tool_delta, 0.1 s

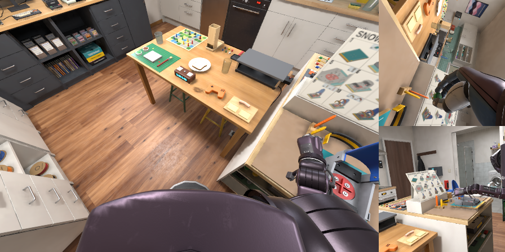R 484 464 189, 88 39 27, -23 -17 96, 8, tips 13 28 105, 20 49 105, 4 47 105, -8 36 47, -18 35 43. Base. Head 2 60. Camera 617, 0 87 50, 100 0 0

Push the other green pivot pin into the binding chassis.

R513498506500500500492t499513496i498494498m500492496r500499500l500500500 B500500500 E500500
